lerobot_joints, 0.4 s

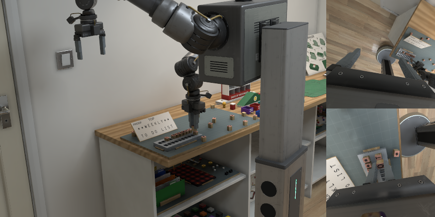R joints 71 17 -111 110 -71 -26 102, 372 -126 80, 0 -1 -100, -99 17 0, 19. L joints 130 27 -127 89 -75 35 145, 564 290 472, 0 0 -100, 0 -100 0, 110. Torso joints 883. Base. Camera -715 1408 750, 61 -74 -30, -78 -63 -4
{"right_j1.pos": 71.1, "right_j2.pos": 17.1, "right_j3.pos": -110.5, "right_j4.pos": 110.0, "right_j5.pos": -71.5, "right_j6.pos": -25.7, "right_j7.pos": 101.7, "right_grip.pos": 17, "left_j1.pos": 129.8, "left_j2.pos": 27.4, "left_j3.pos": -126.9, "left_j4.pos": 89.1, "left_j5.pos": -74.7, "left_j6.pos": 34.9, "left_j7.pos": 145.0, "left_grip.pos": 100, "t1.pos": 883.4, "forward.pos": 0.0, "left.pos": 0.0, "turn_left.pos": 0.0}

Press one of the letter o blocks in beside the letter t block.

{"right_j1.pos": 70.9, "right_j2.pos": 16.3, "right_j3.pos": -110.2, "right_j4.pos": 108.3, "right_j5.pos": -71.2, "right_j6.pos": -25.5, "right_j7.pos": 100.9, "right_grip.pos": 9, "left_j1.pos": 129.8, "left_j2.pos": 27.4, "left_j3.pos": -126.9, "left_j4.pos": 89.1, "left_j5.pos": -74.7, "left_j6.pos": 34.9, "left_j7.pos": 144.9, "left_grip.pos": 100, "t1.pos": 883.4, "forward.pos": 0.0, "left.pos": 0.0, "turn_left.pos": 0.0}
